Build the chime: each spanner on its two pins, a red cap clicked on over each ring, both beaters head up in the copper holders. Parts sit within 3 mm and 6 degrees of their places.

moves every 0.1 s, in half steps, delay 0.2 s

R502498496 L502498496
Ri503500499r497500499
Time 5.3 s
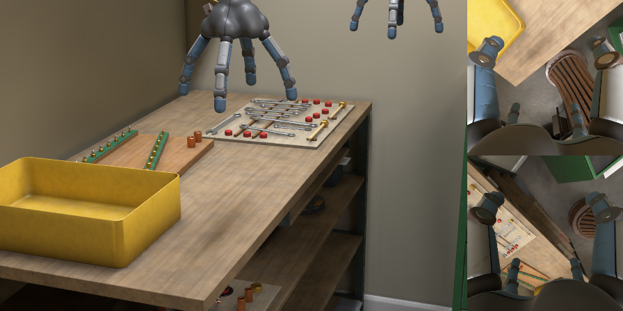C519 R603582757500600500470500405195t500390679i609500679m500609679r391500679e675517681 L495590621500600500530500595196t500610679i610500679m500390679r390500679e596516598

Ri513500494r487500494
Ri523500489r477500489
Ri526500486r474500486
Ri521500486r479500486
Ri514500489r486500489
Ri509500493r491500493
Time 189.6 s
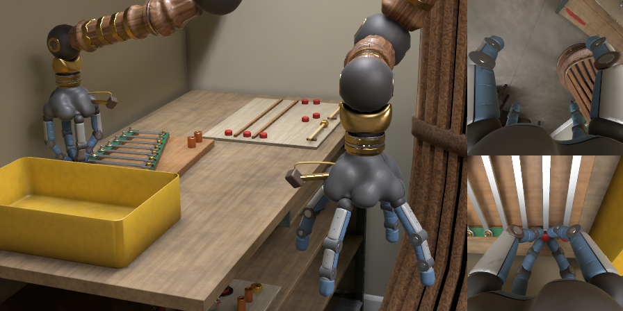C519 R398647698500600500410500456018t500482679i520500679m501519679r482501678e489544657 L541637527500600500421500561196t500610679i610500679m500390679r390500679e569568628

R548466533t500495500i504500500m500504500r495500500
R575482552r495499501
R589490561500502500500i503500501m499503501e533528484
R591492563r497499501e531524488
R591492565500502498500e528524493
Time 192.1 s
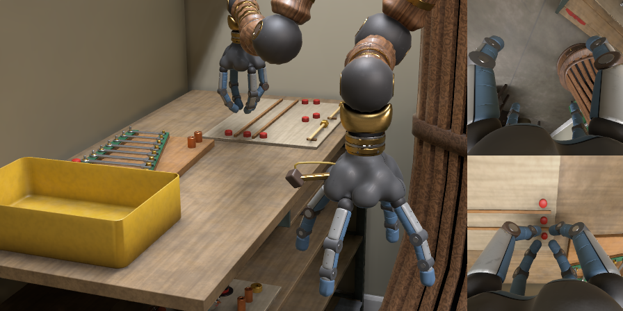C519 R505638776500600500408500461028t500476679i524500679m500524678r476500678e520575674 L541637527500600500421500561196t500610679i610500679m500390679r390500679e568568627

R589512561502502500500
R589512561
R589512563
R585512561500502500500
R581510556e561516555
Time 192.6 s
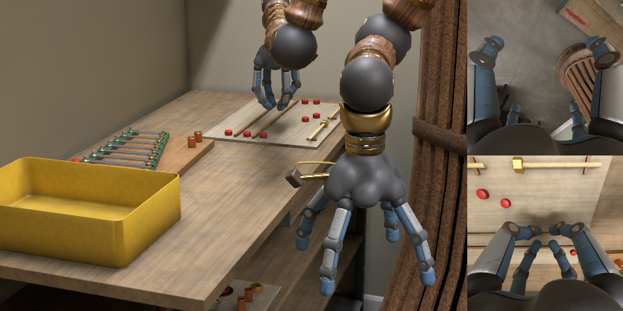C519 R529641794500600500407500462029t500476679i524500679m500524678r476500678e531582691 L541637527500600500421500561196t500610679i610500679m500390679r390500679e568568627

R568512546e554512543
R552516535
R531518522
R515516511
R506510502
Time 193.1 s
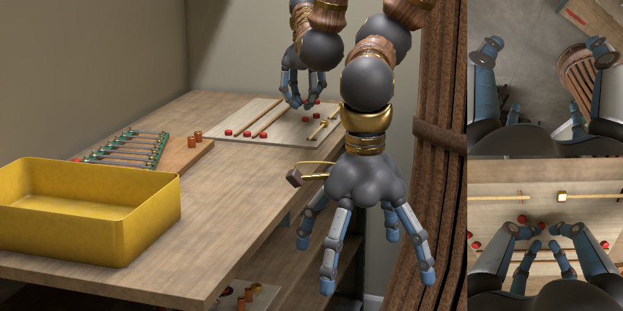C519 R548646808500600499407500463029t500476679i524500679m500524678r476500678e549587705 L541637528500600500421500561196t500610679i610500679m500390679r390500679e568568627

hold
hold
hold
hold
hold
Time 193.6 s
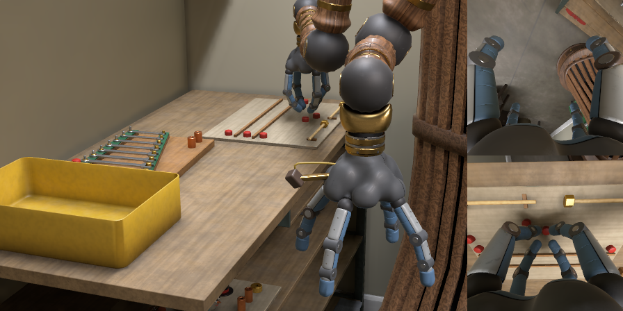C519 R550648809500600500407500463029t500476679i524500679m500524678r476500678e551587706 L541637527500600500421500561196t500610679i610500679m500390679r390500679e568568627

hold
R500516498
R498532496
R498532496
R502522498
R502510498
R502502500
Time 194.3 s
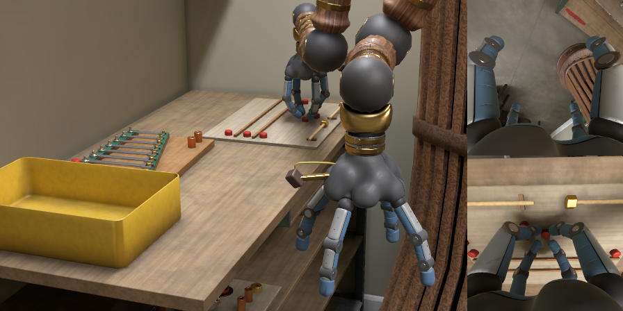C519 R550653809500600500407500463029t500476679i524500679m500524678r476500678e550587705 L541637527500600500421500561196t500610679i610500679m500390679r390500679e568568627

hold
hold
Rt500502500i497500500m500498500r502500500
R502502500t500505500i495500500m500496500r504500500
hold
Rt500505500i495500500m500496500r504500500
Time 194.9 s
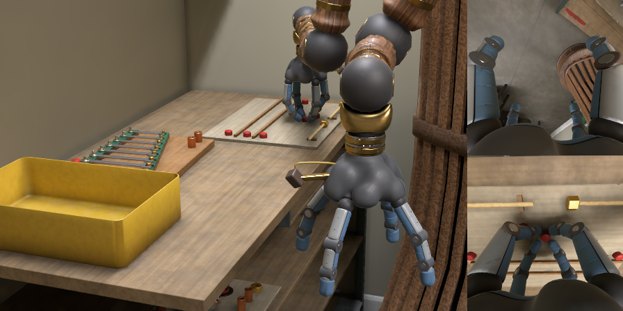C519 R550655809500600500407500463028t500476679i524500679m500524679r476500679e550587705 L541637527500600500421500561196t500610679i610500679m500390679r390500679e568568627

Rt500505500i495500500m500495500r504500500
Rt500501500i494500500m500501500r504500500
Rt500499499i499500499m500501499r502500500
Rt500504498i494500497m500494497r504500498
Rt500508497i490500494m500489496r509500495
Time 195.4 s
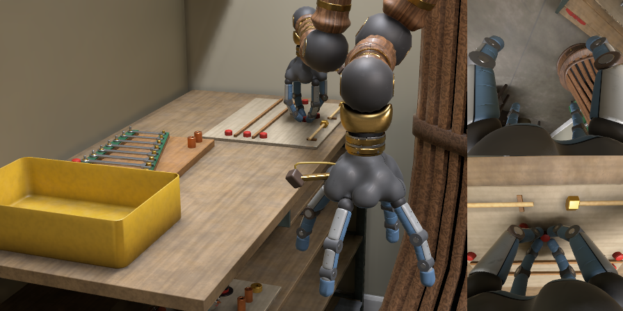C519 R550655809500600500407500463020t500481679i519500680m500521679r481500679e550587705 L541637527500600500421500561196t500610679i610500679m500390679r390500679e568568627

Ri489500494m500489496
R500496498t500506497
R496478494
R485458487
R456458470502500500500
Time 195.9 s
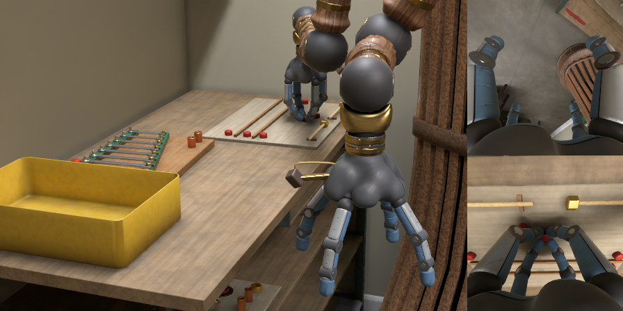C519 R550655809500600500407500463016t500483679i518499679m500519679r482500679e550587705 L541637528500600500421500561196t500610679i610500679m500390679r390500679e568568627

R431468450
R415474439
R413476439498498500500e433478444
R413476439i491501496m500490495
R413474439
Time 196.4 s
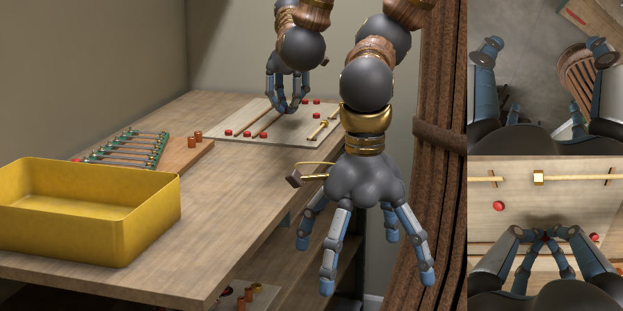C519 R533645797500600501407500463016t500483679i518499679m500519679r482500679e536583695 L541637527500600500421500561196t500610679i610500679m500390679r390500679e568568627

R413476439500498500500
R413478439e461474446
R411478439498498500500e463472448
R411480439e468472452
R411484439e472474452
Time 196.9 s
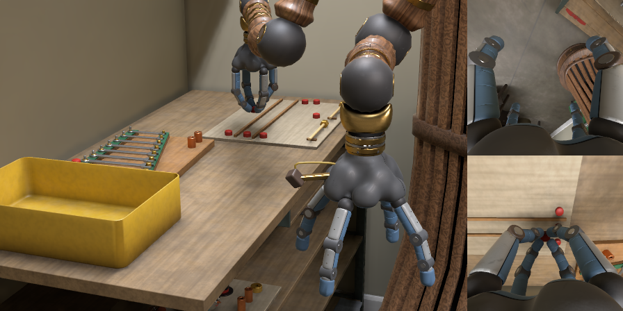C519 R508639781499600501408500462016t500483679i518500679m500519679r482500678e522577679 L541637527500600500421500561196t500610679i610500679m500390679r390500679e568568627

R411488437500498500500e474474453
R413490437e476472455
R413492437500498500500e478472459
R411494437e480474465
R411498439498498502500t500507496m501490494r507500496e480474467
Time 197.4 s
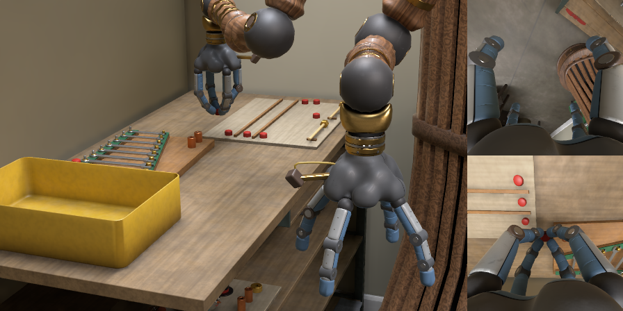C519 R483636764500600501408500460016t500483679i518500679m500519679r482500678e515569665 L541637527500600500421500561196t500610679i610500679m500390679r390500679e568568627

R411498439e479472471
R411500439500498500500e479474473
R411502437e479474475
R411502437e477474479
R413502437500498502500e477472483
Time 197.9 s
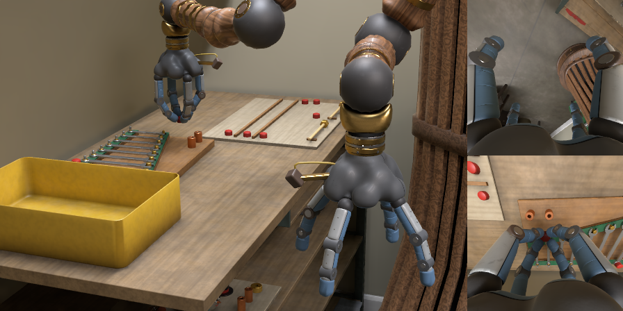C519 R457636747501600500409501459016t500483678i518500679m500519678r482500678e509562657 L541637527500600500421500561196t500610679i610500679m500390679r390500679e569568628

R413504437e475472487
R411504437500498502500m500489495r506499497e472472491
R413504439e470474496
R413504439500498502500e468472500
R413506439e466472504
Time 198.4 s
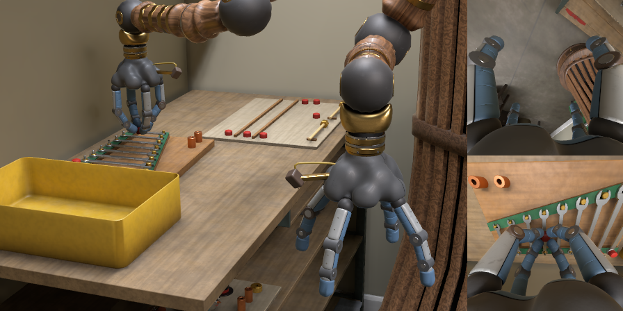C519 R432638729501600500409501458016t500483678i518500679m500519679r482500678e502554653 L541637527500600500421500561196t500610679i610500679m500390679r390500679e569568628

R415506439e465472510
R421504444500498502500e465472514
R432504452e469476516
R448508463e475484519
R469512474e483490515
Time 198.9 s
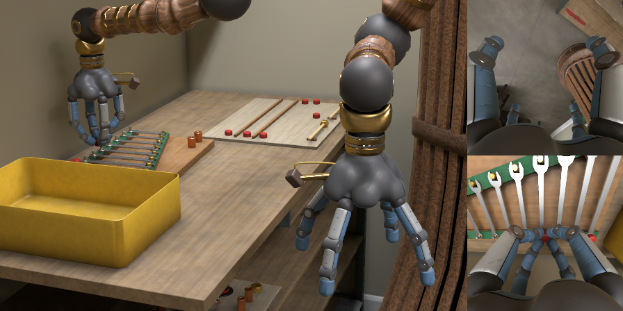C519 R408640713501600500410501456016t500483678i518500679m500519679r481500678e492546655 L541637527500600500421500561196t500610679i610500679m500390679r390500679e569568628

R487512487
R496506494
hold
hold
hold
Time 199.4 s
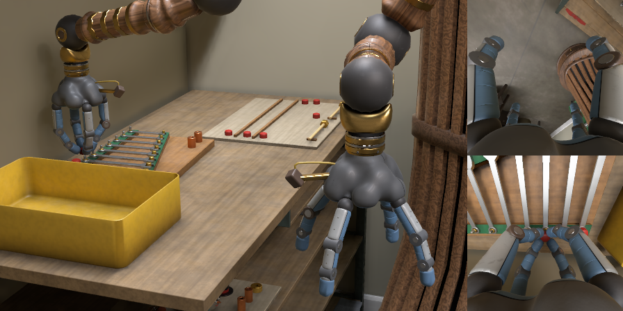C519 R401643709500600500410500456016t500483678i518500679m500519679r481500678e488544658 L541637527500600500421500561196t500610679i610500679m500390679r390500679e569568628

hold
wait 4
R504504498i492501496m500488494
R506510498
R506512498
R504510498
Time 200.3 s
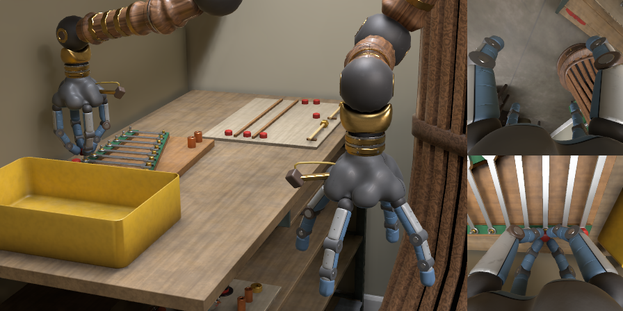C519 R401644708500600500410500456016t500483678i518500679m499519679r481500678e489544658 L541637527500600500421500561196t500610679i610500679m500390679r390500679e569568628

hold
hold
hold
hold
hold
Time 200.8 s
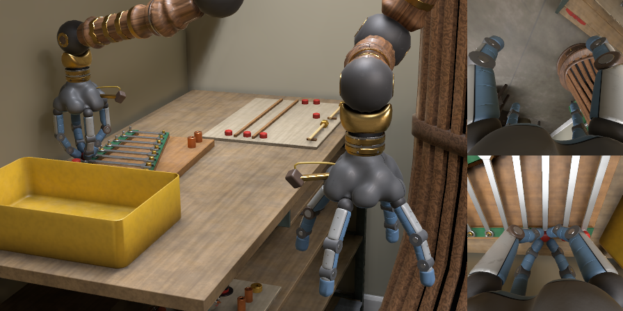C519 R402646708500600500410500456016t500483678i518500679m499519679r481499678e489545659 L541637527500600500421500561196t500610679i610500679m500390679r390500679e569568628

R502508500t500511494i486500492m501483490r511500494
R502518500t500516490i478500487m501476484r519500489
R504524500t499517490m501475484
R504530500i478501487
R504528500t500516491i477501485m500478487r521501487
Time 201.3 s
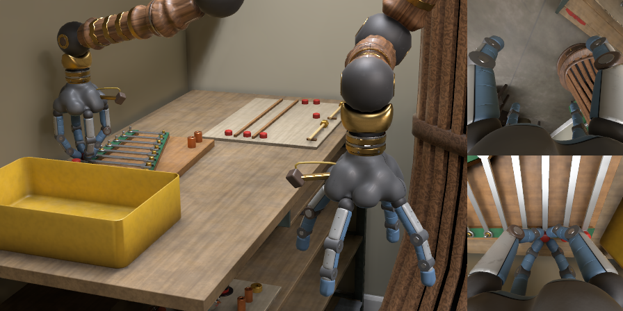C519 R402647708500600500410500456015t500483678i517499679m500518678r482499678e489545660 L542637527500600500421500561196t500610679i610500679m500390679r390500679e569568628

R504524500i477501486
R504510502
R504494500
R502494500
hold
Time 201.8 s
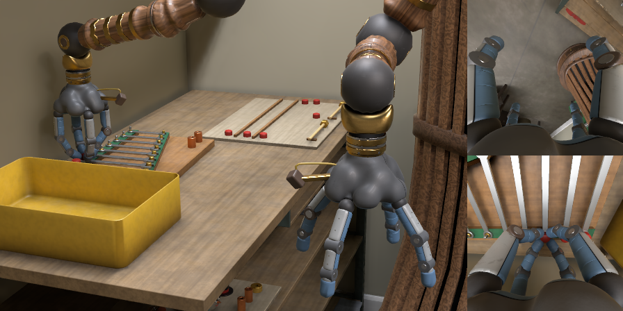C519 R402648708500600500410500456015t500483678i517499678m499518678r482500677e489546660 L542637527500600501421500561196t500610679i610500679m500390679r390500679e568568627

hold
hold
R502496500t500511494i482501490m500483491r516500491
Rt500504498i494500497m500494497r506500497
R502496500t500499500i501500500m500501500r499500500
R504492502t500499500i501500500r499500500
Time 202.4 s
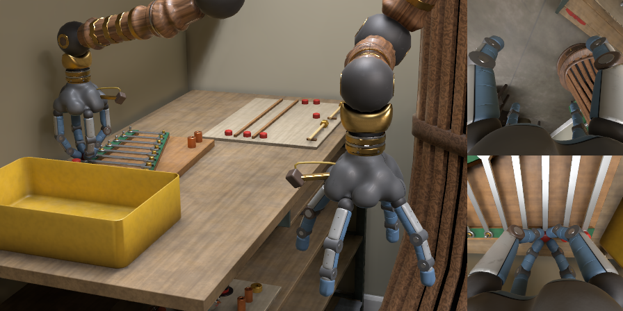C519 R402647708500600500410500456015t500484678i517499678m499518678r483500677e489546659 L541637527500600500421500561196t500610679i610500679m500390679r390500679e569568628

R510476507t500498499i501500499m500501499r498500499e496490492
R519460513t500498500i501500499m500501499r497500500
R544466534500498500500t500495500i505500500m500503500r496500500
R567482558t500495501r496500501
R578490572500498500500m500503501r497500501e524524499
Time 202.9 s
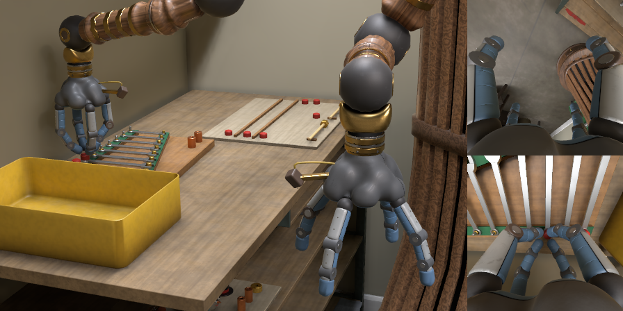C519 R403642710500600500410500456020t500481678i519499678m500520678r480500677e490545657 L541637528500600500421500561196t500610679i610500679m500390679r390500679e569568628

R582492572500496500500i502501500r498500501e520522503
R580492572t500499500e520524507
R580490572502498498500t500499500r499500501e519526513
R582490570500498498500e517524517
R580490570500498498500e515524521
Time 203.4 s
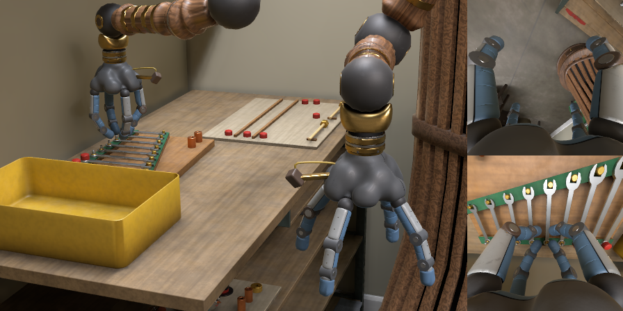C519 R423639729499600500411499454028t500476679i524500679m500524678r476500678e497552656 L541637528500600500421500561196t500610679i610500679m500390679r390500679e569568628

R580492572500498498500e515524525
R580494572500498498500e515524529
R580494572500498500500e512524531
R582494572500498500500e512524533
R580494570500498500500e512522537
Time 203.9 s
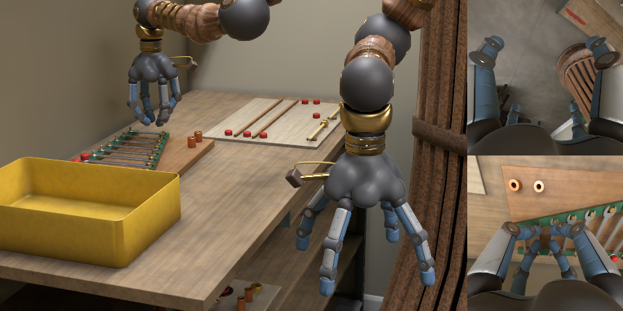C519 R443637747500600500412500452029t500475679i525500679m500524678r475500679e502559661 L541636527500600500421500561196t500610679i610500679m500390679r390500679e569568628

R582496572500498498500e512522541
R582498572500496498500e512524545
R580498572e512522547
R580498570500498500500e513522549
R580498570e513520551
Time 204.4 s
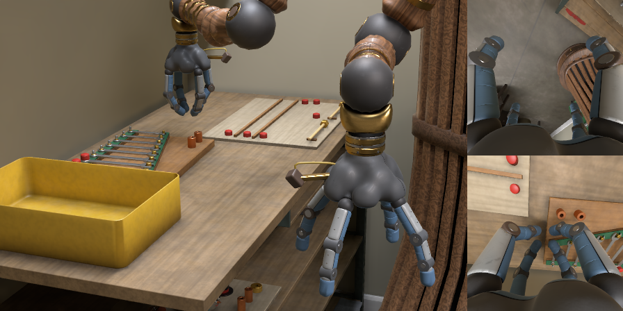C519 R467636769500600500414500449029t500475679i525500679m500524678r475500679e506566672 L541637527500600500421500561196t500610679i610500679m500390679r390500679e569568627

R582498572502498500500e513520555
R580498572e515518557
R582498572500498500500e515516559
R580498570500496500500e515512563
R580500570e517510563
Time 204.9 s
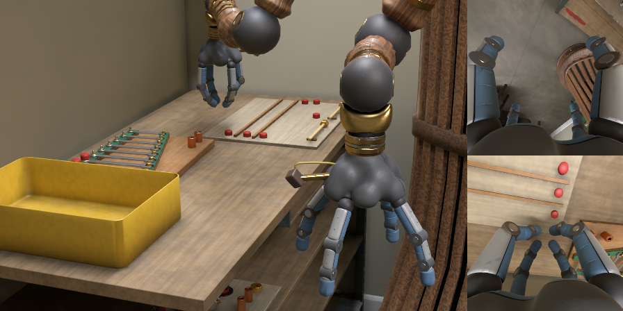C519 R489636789500600500415500448029t500475679i525500679m500524678r475500679e509571688 L541637527500600500421500561196t500610679i610500679m500390679r390500679e568568627

R580500572502498500500e517508563
R582502572e515506565
R580502570502498502500e513504567
R580504570e512500569
R580506572502498500500e512494571
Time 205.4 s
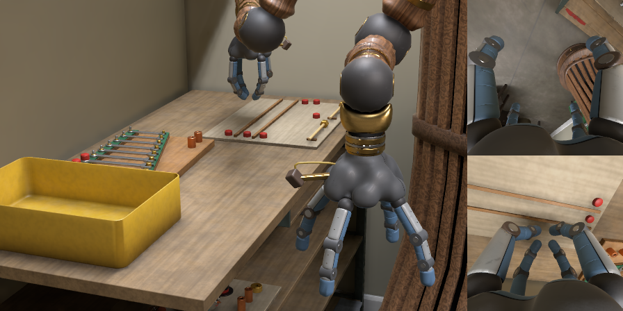C519 R511637810500600499416500445029t500475679i525500679m500524678r475500679e513574707 L541637527500600500421500561196t500610679i610500679m500390679r390500679e568568627

R580508572e514490571
R580510572504498500500e514488573
R578510570504496500500e516486575
R578510570e518482577
R578510570502498500500e522478579
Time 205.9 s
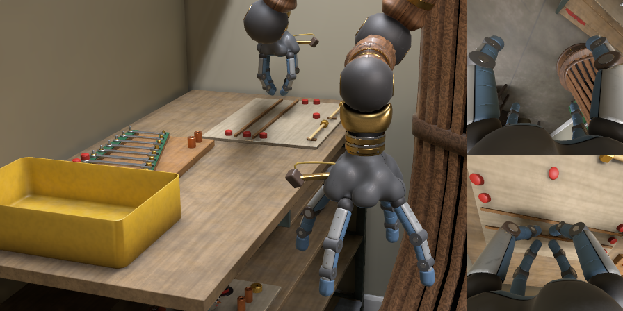C519 R531639828500600499417499444029t500475679i525500679m500524678r475500679e517572728 L541637527500600501421500561196t500610679i610500679m500390679r390500679e568568627

R578510572m500501500e526476581
R576512570504498498500e530474578
R569512566
R557512553502498500500
R544514540
